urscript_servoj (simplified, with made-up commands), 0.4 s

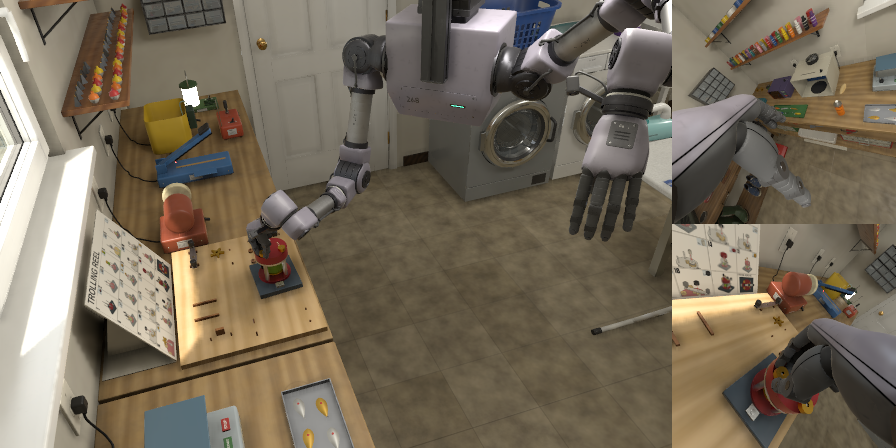R joints 12 1 89 -35 -111 100, 420 -385 154, 0 0 -100, -35 -94 -1, 14, tips 15 31 124, 22 60 125, 5 59 125, -12 43 55, -28 40 50. L joints -23 142 75 -27 43 166, 592 425 635, 0 0 -100, -100 0 0, 96, tips 15 12 123, 26 -105 124, 5 -106 125, -16 -106 122, -40 -102 103. Torso joints 754. Base. Camera 1357 447 1127, -69 -42 -59, -48 88 -7
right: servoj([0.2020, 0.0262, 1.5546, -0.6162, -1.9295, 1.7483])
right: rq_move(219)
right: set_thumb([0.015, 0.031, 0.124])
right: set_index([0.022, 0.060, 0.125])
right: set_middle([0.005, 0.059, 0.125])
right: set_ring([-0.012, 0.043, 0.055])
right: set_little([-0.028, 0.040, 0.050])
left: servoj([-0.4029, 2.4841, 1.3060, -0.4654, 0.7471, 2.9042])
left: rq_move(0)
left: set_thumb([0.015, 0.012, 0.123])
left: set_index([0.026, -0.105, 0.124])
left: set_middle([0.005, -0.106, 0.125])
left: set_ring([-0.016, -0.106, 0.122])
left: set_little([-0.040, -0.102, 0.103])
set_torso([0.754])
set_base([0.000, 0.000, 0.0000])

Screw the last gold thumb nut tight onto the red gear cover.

right: servoj([0.1890, 0.0274, 1.5719, -0.6263, -1.8992, 1.6853])
right: rq_move(254)
right: set_thumb([0.015, 0.033, 0.124])
right: set_index([0.022, 0.059, 0.125])
right: set_ring([-0.012, 0.042, 0.056])
right: set_little([-0.027, 0.040, 0.051])
set_base([0.000, 0.000, 0.0003])
